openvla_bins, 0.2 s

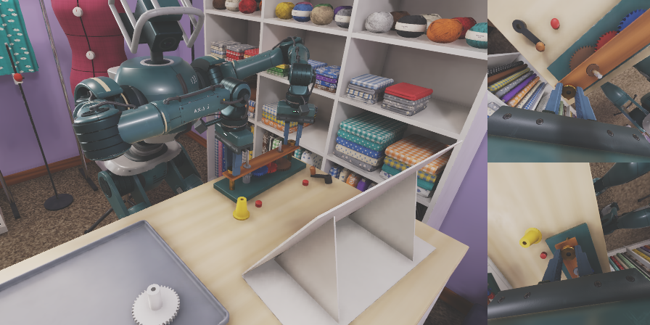R -29 15 826, -4 86 52, -56 -44 70, 25. L 152 -69 980, -5 87 49, -99 -12 11, 25. Base. Camera 520, 4 -86 -51

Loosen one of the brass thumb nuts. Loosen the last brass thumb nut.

128 128 128 131 50 81 0 128 128 127 133 49 83 0 128 128 128
